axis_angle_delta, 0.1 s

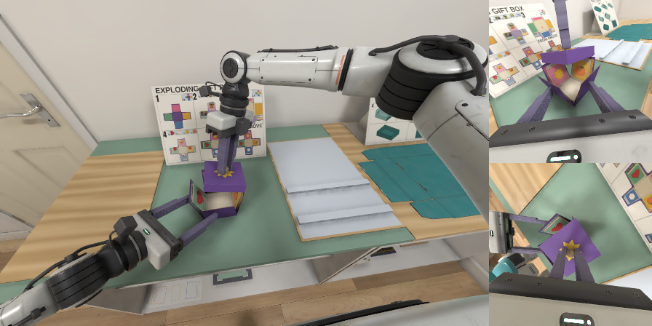R 496 -18 143, -19 21 -96, 66 -69 -28, 20. L 421 68 70, 63 -66 -41, -72 -69 0, 92. Base. Head -10 45. Camera 150 -14 506, 70 -12 -71, -17 -98 0

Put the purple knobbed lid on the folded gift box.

right position: -0.2 0.3 0.1; gripper: 1.1
left position: 0.2 -0.1 0.1; gripper: 8.9
base: 0.0 0.0 0.0
